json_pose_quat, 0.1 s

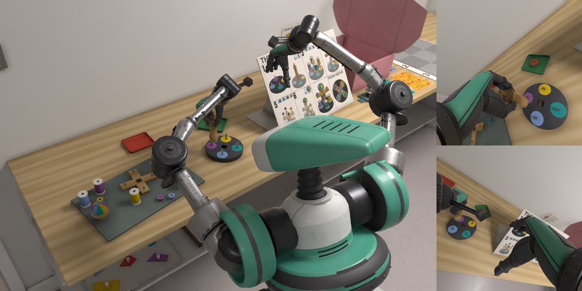R 573 -168 323, 0 0 -100, 100 0 0, 96, tips 15 -12 123, 21 106 124, 4 106 125, -13 107 122, -28 104 102. L 667 30 142, 0 0 -100, -97 -24 0, 17, tips 16 -31 123, 24 -64 125, 6 -61 125, -10 -43 56, -22 -42 51. Base. Camera -442 521 960, 72 -33 -61, -42 -91 -1
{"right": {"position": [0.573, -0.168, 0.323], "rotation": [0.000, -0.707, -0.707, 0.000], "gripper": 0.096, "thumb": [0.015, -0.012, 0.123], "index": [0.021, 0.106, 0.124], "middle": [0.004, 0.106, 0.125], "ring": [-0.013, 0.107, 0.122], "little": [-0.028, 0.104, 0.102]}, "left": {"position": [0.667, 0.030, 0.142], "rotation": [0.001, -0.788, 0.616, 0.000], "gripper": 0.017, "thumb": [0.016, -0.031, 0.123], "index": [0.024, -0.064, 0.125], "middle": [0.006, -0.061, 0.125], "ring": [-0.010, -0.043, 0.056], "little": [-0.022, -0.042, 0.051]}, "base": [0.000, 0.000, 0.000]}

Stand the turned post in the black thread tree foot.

{"left": {"position": [0.663, -0.004, 0.127], "rotation": [0.001, -0.816, 0.578, 0.000], "gripper": 0.001, "thumb": [0.018, -0.054, 0.114], "index": [0.021, -0.047, 0.119], "middle": [0.005, -0.051, 0.120], "little": [-0.021, -0.041, 0.051]}}
